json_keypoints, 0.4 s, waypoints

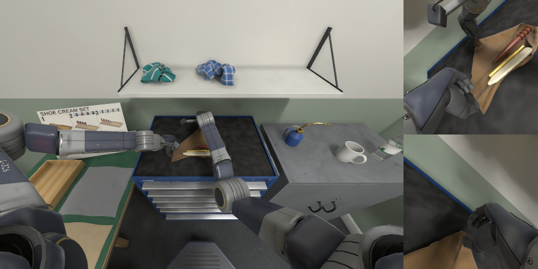R 727 11 1006, 28 2 -96, 96 7 28, 30, tips 15 24 124, 21 69 125, 4 69 125, -13 70 121, -28 72 109. L 531 149 994, -1 -8 -100, -98 19 -1, 30, tips 15 -24 124, 21 -69 125, 4 -69 125, -12 -70 122, -27 -71 109. Base. Head 0 46. Camera 116 2 1550, 70 0 -72, 0 -100 0
{"right": {"points": [694.0, 9.5, 1121.7, 703.0, 9.7, 999.5, 751.3, 13.1, 1013.4], "thumb": [15.3, 23.8, 124.0], "index": [20.9, 69.3, 125.2], "middle": [3.9, 69.0, 125.0], "ring": [-12.6, 69.7, 121.5], "little": [-27.6, 71.5, 109.5]}, "left": {"points": [531.7, 158.3, 1113.6, 506.5, 153.5, 993.7, 555.3, 143.9, 994.2], "thumb": [14.8, -24.3, 124.4], "index": [20.8, -68.9, 125.1], "middle": [3.9, -69.2, 124.9], "ring": [-12.4, -70.0, 121.7], "little": [-27.3, -71.4, 109.4]}, "base": [0.0, 0.0, 0.000], "head": [0.002, 0.798]}

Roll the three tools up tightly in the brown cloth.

{"right": {"points": [642.7, -108.6, 1136.0, 656.7, -100.2, 1014.4, 697.8, -75.2, 1031.7], "thumb": [15.2, 23.8, 124.0], "index": [21.0, 69.5, 124.9], "middle": [3.8, 69.5, 125.0], "ring": [-12.9, 70.0, 121.4], "little": [-27.0, 71.5, 109.3]}, "left": {"points": [571.5, 121.0, 1124.6, 559.0, 129.8, 1003.0, 597.8, 98.6, 1007.0], "thumb": [14.9, -24.4, 124.2], "index": [20.8, -69.1, 125.1], "middle": [3.9, -69.4, 125.0], "ring": [-12.4, -70.2, 121.7], "little": [-27.3, -71.6, 109.4]}, "base": [-0.1, 0.0, 0.000]}
